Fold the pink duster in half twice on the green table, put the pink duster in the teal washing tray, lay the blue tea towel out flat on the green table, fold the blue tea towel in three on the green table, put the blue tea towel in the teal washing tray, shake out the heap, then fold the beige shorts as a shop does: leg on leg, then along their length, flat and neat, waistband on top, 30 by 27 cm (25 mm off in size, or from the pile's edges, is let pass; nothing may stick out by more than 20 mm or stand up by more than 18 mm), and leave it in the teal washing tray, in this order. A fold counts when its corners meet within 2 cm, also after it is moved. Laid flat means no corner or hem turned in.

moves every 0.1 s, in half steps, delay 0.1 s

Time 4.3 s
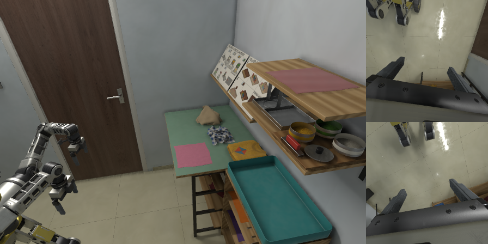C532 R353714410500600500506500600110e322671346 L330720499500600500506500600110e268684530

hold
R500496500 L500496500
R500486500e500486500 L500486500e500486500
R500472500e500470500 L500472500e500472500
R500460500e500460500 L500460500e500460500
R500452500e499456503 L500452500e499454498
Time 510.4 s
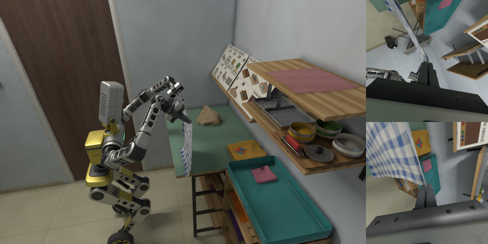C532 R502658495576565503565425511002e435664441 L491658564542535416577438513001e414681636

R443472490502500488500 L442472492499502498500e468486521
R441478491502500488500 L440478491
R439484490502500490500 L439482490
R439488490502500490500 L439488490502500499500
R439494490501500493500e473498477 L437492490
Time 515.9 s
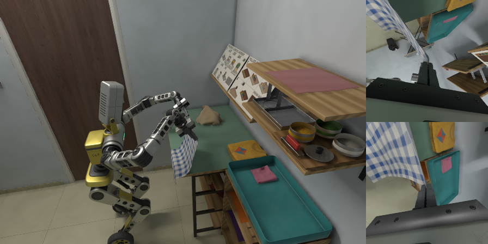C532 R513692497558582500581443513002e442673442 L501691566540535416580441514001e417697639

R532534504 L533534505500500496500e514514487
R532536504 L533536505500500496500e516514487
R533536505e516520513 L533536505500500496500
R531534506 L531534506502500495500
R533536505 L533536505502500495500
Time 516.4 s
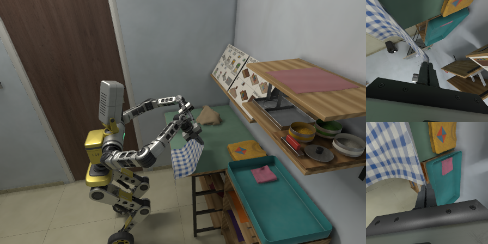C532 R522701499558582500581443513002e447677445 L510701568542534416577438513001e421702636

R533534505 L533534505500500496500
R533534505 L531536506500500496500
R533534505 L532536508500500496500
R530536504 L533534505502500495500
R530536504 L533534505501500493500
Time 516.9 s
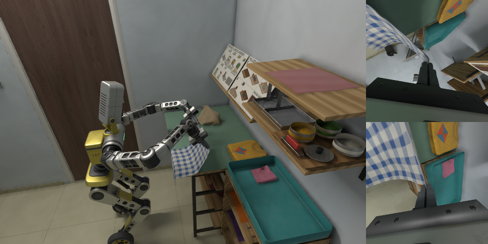C532 R531711500558582500581443513002e451682449 L519711569543533416574434512001e426708630

R533536505 L533536505501498493500
R533536505 L533536505500498491500
R530534504 L531534506502500490500
R528532503 L528532505503500492500
R526526504 L526526504501500493500
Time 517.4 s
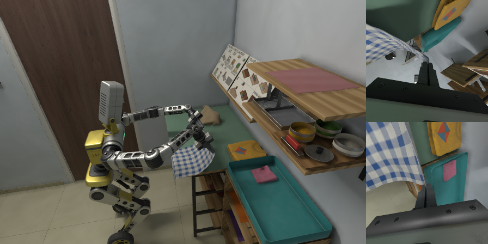C532 R540721502558582500581443513002e454688455 L528721571545530416569429512001e431712621

R519520503 L519522505500500496500
R514514503 L514516503501500497500
R507508501 L507508501
hold
hold
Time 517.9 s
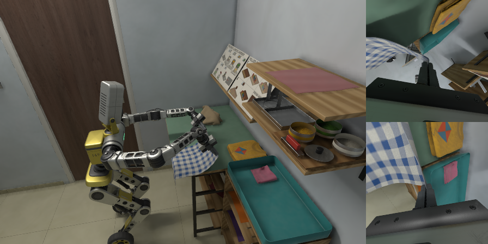C532 R544726502558582500581443513002e456691459 L533726571546530416567426511001e435713613

hold
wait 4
B507500500
B519500500
B528500500
B526500500
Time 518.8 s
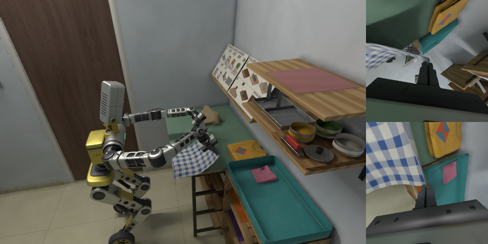C532 R547725503558581500581442513002e459690459 L536725572547530417566426511001e439713614

B514500500
hold
hold
hold
hold
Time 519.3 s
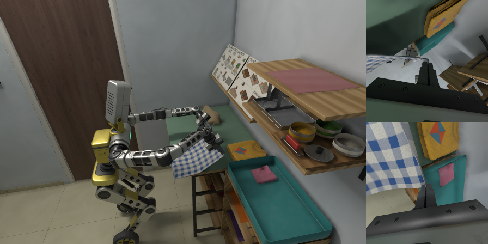C532 R554726504558581500581443513002e466690460 L543726573546530417566426511001e445713615

hold
hold
hold
hold
hold
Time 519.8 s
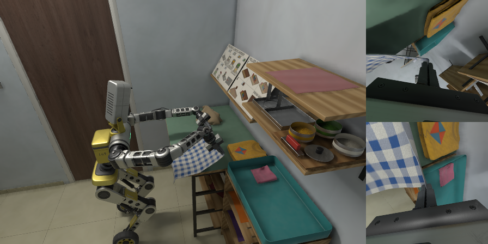C532 R554726504558582500581443513002e466690460 L543726573546530417566426511001e445713615

hold
hold
hold
hold
hold
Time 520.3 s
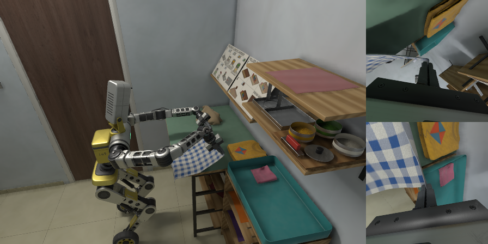C532 R554726504558582500581443513002e466690460 L543726573546530417567426511001e445713615

hold
hold
hold
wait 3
B501500500
B507500500
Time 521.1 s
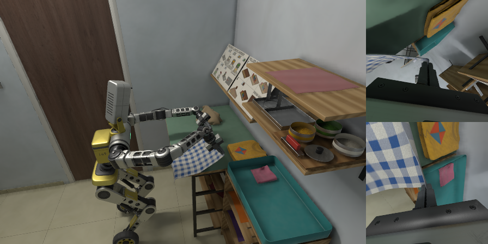C532 R554726504558582500581443513002e466690460 L543726573546530417566426511001e445713615

B516500500
B520500500
B513500500
hold
hold
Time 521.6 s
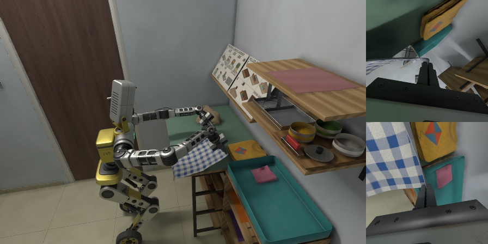C532 R562726505558582500581443513002e473690462 L550726575546530417567426511001e452713616

hold
hold
hold
hold
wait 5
B494500500
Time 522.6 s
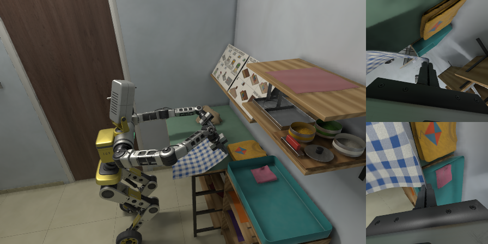C532 R561726505558582500581443513002e472690461 L549726574546530417566426511001e452713616

B480500500
B467500500
B463500500
B471500500
B487500500
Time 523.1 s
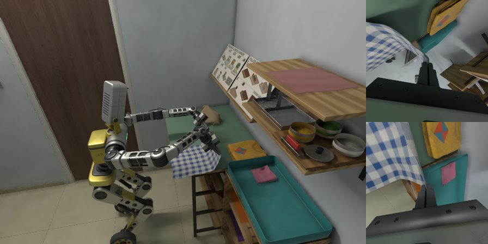C532 R547726503558581500581442513002e461690459 L536725572547530417566426511001e440713614

hold
hold
hold
hold
hold
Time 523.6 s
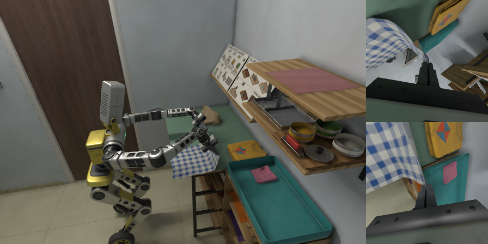C532 R546726503558582500581443513002e458690459 L534726572546530417566426511001e437713613

hold
hold
hold
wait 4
R497508499 L497508499
R493518499 L493518499
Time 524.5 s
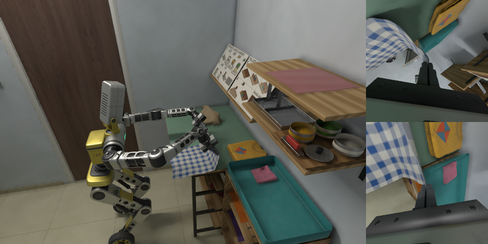C532 R546726503558581500581443513002e458690459 L534726572546530417566426511001e437713613

R488526498499500498500 L491526500
R486530497 L487530499499500498500
R482534495501500497500 L481534497501500497500
R478534494500500496500 L477534497500500496500
R474532496500500496500 L474530496500500496500
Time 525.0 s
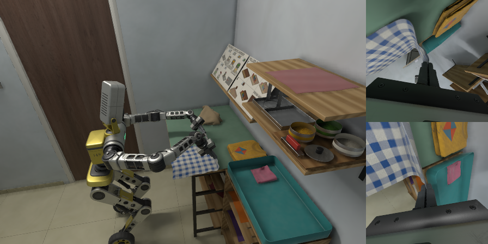C532 R542734502560580500579441513002e457693454 L531734571547529417565425511001e433719619

R472532497501500497500 L472530497500500496500
R472530495500500496500 L472530495502500495500
R471528493502500495500 L472530495501500493500
R469526494502500495500e487504471 L470526496501502493500e473520527
R470526496501500493500 L468526496501502493500e473516527
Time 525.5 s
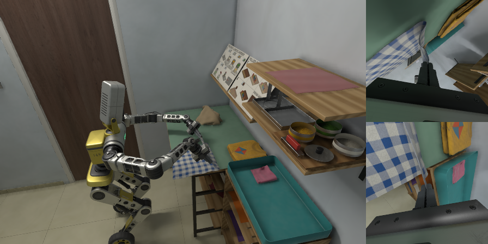C532 R534742501564577501576437512002e454697445 L523742570549527417561422510001e426727628

R470524496501500493500 L470524496503502492500
R472524495502500495500 L472524495508502492500
R473522494503500497500 L474520496518504490500
R477520497505500496500 L477518497526506489500
R481518495505500496500 L480516498530506489500
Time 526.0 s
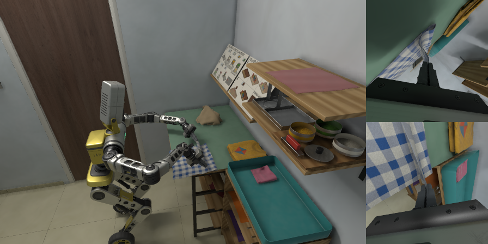C532 R526748500568573503573432511002e451699438 L515748569549531419555416501001e419731634

R481516495505498496500 L480516498530508489500
R481514495505498496500 L481516497530508489500
R481516497505500496500 L481516497528506490500
R479518496505500496500 L479518496528506490500
R479518496505498496500 L477518497528508490500e498470512
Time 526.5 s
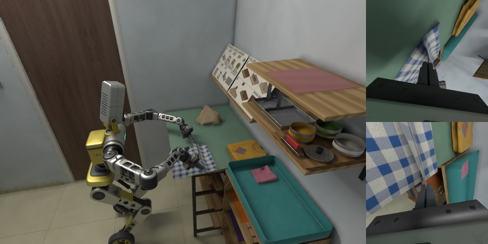C532 R521753499571570507570429508002e448703433 L510753568548548426545415474001e418725638

R479516496502498495500e488520481 L478516499527508493500
R481514495500498496500e490522487 L480514498525506491500
R485512496501498497500e490520487 L484512498519504494500e498488505
R488508498e492516491 L487508499514502496500e496486506
R493504499499500498500
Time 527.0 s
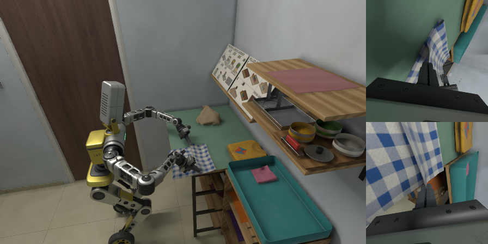C532 R516757498573567510567426508002e444708429 L505757567548559436537419454001e417719640

L498502501
hold
hold
R499502498 L498502501
R497504499e496514495 L496504502
R494508501e497518497 L494508501
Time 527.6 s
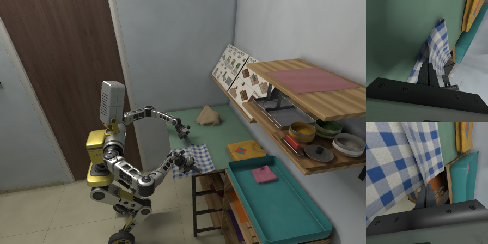C532 R515757498574567509566426509002e444709428 L504757567549560436537420453001e417718641

R492510501e497516497 L492510501
R494510501e497514497 L490510502
R494508501e497514497 L490508502
R494508501e497514497 L494508501
R496504500e497510497 L496504502
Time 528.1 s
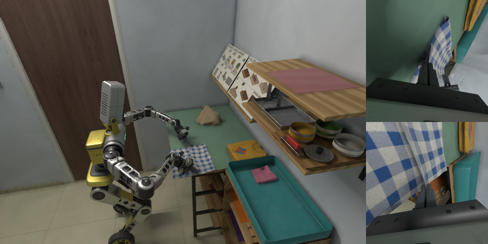C532 R513760498574567509567426509002e443713428 L501760567549560436537420453001e415719642

Re497508499 L498502501
hold
hold
hold
R502498499500500500510 L500498500502500499510
R502496499500500500509 L502496499502500499509
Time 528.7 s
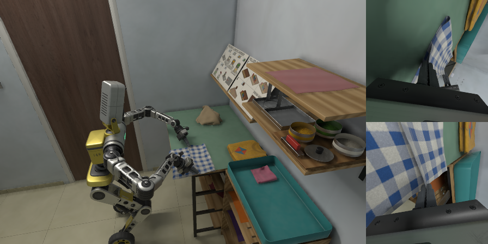C532 R513760498574567509566426509002e443715428 L501760567549560436537420453001e415719642

R504496500e501506502 L501496497
R505496502500500500503 L503494497500500500503
R504496500 L502494495
R503494501 L501494497
hold
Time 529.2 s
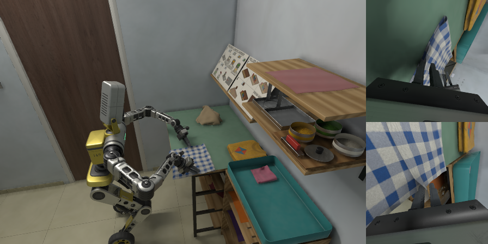C532 R514759498574567509567426509014e443716428 L502759566549560437536420452013e416718642

hold
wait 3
R496500500 L497500503
R488500498 L493500509
R481498497 L489498516
R477496497 L486498517
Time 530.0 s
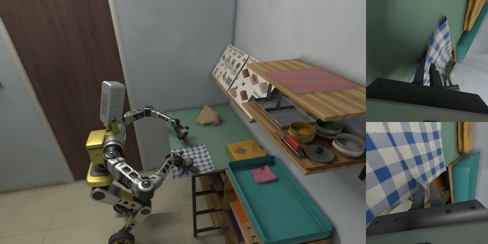C532 R513759498574567509567426509014e442715427 L501759567549560437536420452013e415718643

R477494497 L486494517
R477490497500500500503 L486490517500500500503
R477486497500494504500 L486486517504492505500
R479482496498488512504 L486482513508484509503
R480482498496486515500 L485482511511480510500
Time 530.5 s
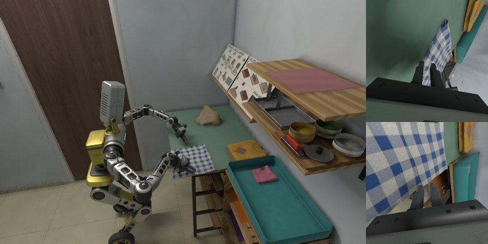C532 R506756497573568511567427510017e440715424 L497756572549562439539421452016e410717646

R481482497496486517503 L484482509511480510500
R483480496496486517500 L486480508509480511500e503462501
R487480495497486514500 L487480506509482511504e506468498
R491482495497488512500 L486482504508484509500e507476497
R494484496498492510503 L488484503508486508500
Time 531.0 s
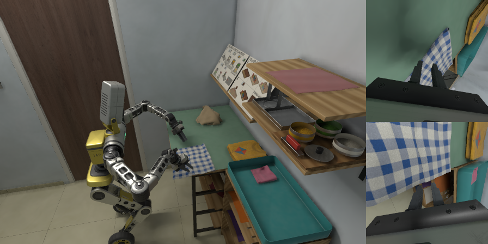C532 R501751496560578517575437522022e437710422 L493751575553572455555431453023e410707647

R495488498499494507500 L492488501505490507500
R497490497498496505500 L494492501504494505500
hold
R500498500500498500500 L499498498
hold
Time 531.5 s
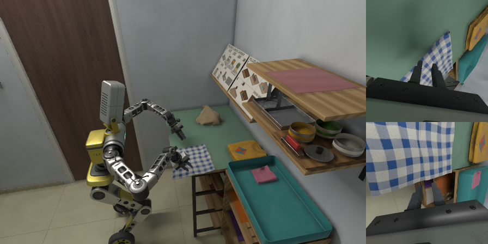C532 R500748495554582519577443527025e437707421 L491748575553576463562435455023e411704647

R500502500500500500500 L500500500
R500500500
R500492500 L500492500
R500478500e500476500 L500478500e500478500
R500464500e500458500 L500462500e500458500
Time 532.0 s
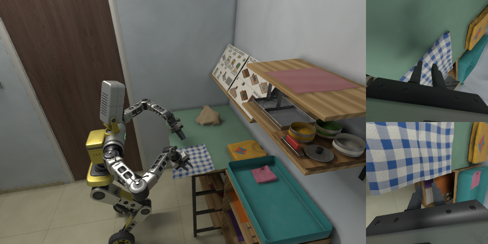C532 R500747495554582519577443527025e437707421 L491747575552576462562436455023e411704647

R500452500e500452500 L500452500e500450500
R500446500e500452500 L500446500e500452500
R500448500e500452500 L500448500e500452500
R500450500e500454500 L500450500e500454500
R500456500e500456500 L500456500e500456500
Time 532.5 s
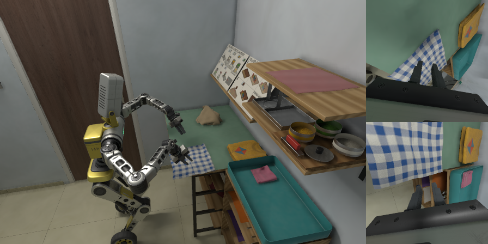C532 R500733495554582519577442527025e437695421 L491733575552576463562436455023e411691647

R500456500e500456500 L500458500e500456500
R500460500e500456500 L500458500e500456500
R500464500e500458500 L500462500e500458500
R500474500e500464500 L500474500e500466500
R500488500
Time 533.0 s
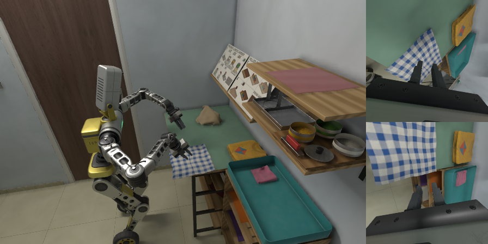C532 R500722495554582519577442527025e437683421 L491722575552576462562435455023e411679647

L500498500
hold
hold
hold
R496502500496494500500 L493504499500498500503
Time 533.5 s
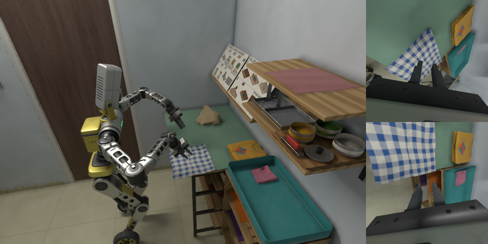C532 R500721495554582519577442527025e437680421 L491721575552576462562436455023e411677647

R490506498492486501500 L486508497501496502500
R486512497487480501500 L481512495501494502500
R485514496483476501503 L477512492501492502500
R482516495481474502500 L473514492502492504500
R481516495481472502500 L471516493502492504500
